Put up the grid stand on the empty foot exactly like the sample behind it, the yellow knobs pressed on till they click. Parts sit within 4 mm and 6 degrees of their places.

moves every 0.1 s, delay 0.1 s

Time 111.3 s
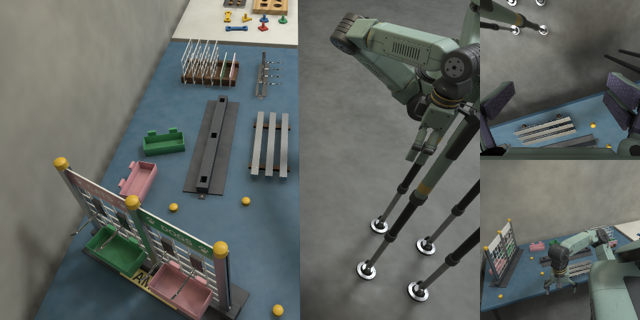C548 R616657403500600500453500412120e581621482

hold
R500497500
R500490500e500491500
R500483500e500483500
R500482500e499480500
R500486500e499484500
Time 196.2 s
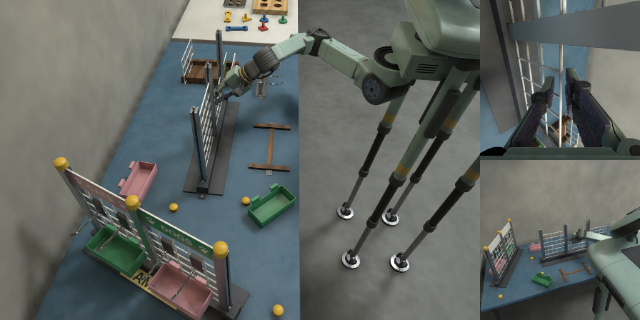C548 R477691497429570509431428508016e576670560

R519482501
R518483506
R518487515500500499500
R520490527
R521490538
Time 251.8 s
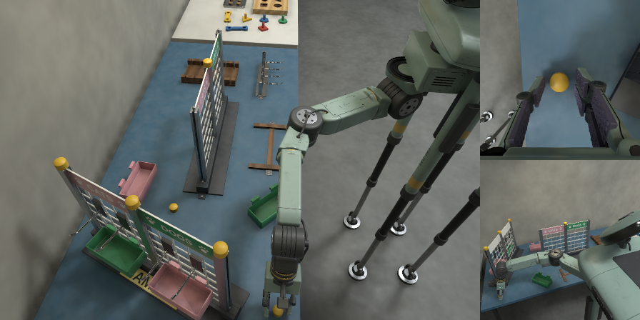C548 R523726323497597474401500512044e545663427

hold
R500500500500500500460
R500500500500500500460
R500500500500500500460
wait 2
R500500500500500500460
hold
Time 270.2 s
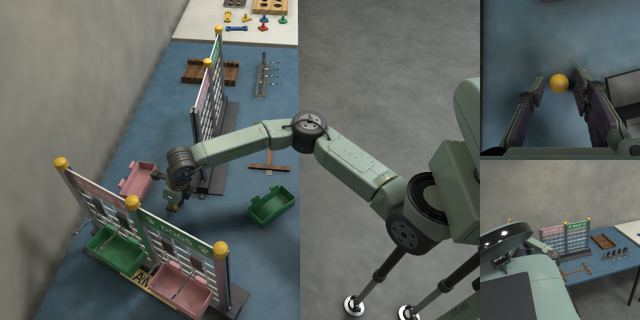C548 R445726403476597510537499593040e547662421

R500500500500500500464
hold
hold
hold
hold
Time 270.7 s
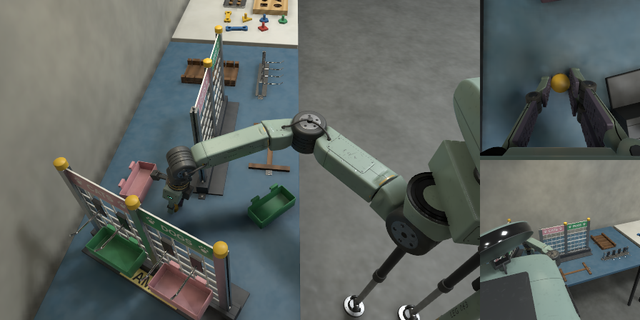C548 R445726403476597510537499593026e547662421

R500497500
R501485500
R503471500
R511459501
R519453502500499501500
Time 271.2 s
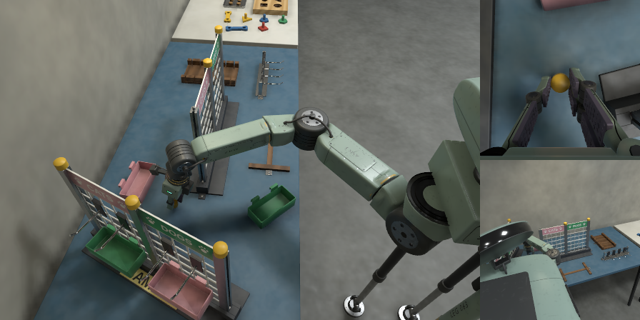C548 R446717403476597510537499593026e547659421

R526452503
R529451503
R530452503500499499500
R531452504
R531453505500498499500
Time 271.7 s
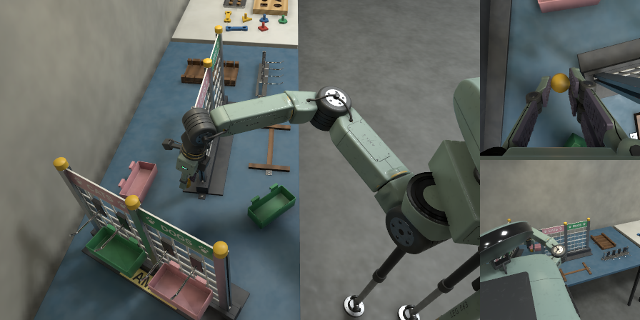C548 R460692404475596510536499593026e559646427

R531451506500498499500
R530452508500498499500
R528453509500497499500
R526452511500496498500e518484500
R524450514500495498500
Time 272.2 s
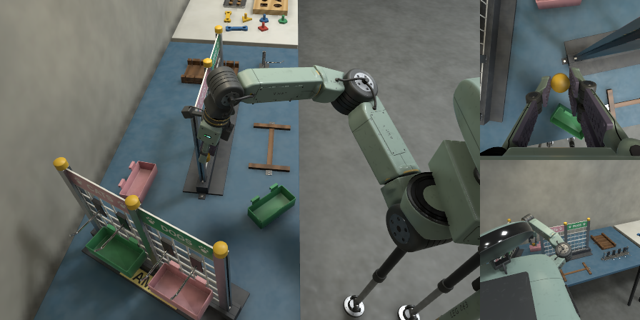C548 R478663408475596509531499595026e575632429

R518450518500494498500
R511452522500493498500
R499455526500492499500
R488459528499491501500
R481472523499492501500
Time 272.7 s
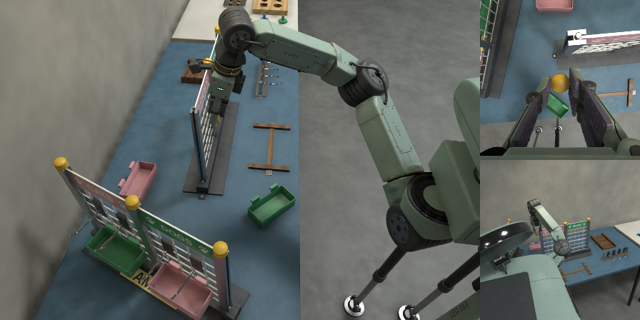C548 R482640419476597506519499598026e576625426

R479483519500494501500
R486493510
R495499504
R499500501501500501500
hold
